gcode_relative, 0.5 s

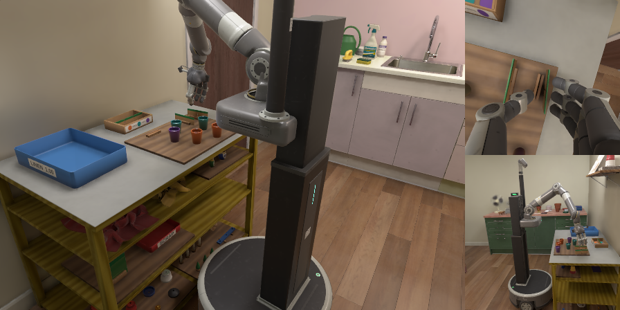R 625 -266 907, 23 -6 -97, 24 -97 11, 31, tips 0 -28 175, 30 27 178, 0 26 178, -30 27 178. Base. Camera -483 980 1433, 51 -73 -45, -82 -58 2

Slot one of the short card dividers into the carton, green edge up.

G91 G1 X-15.7 Y-21.4 Z-8.9 A0.3 B-0.2 C-3.5 S31.4
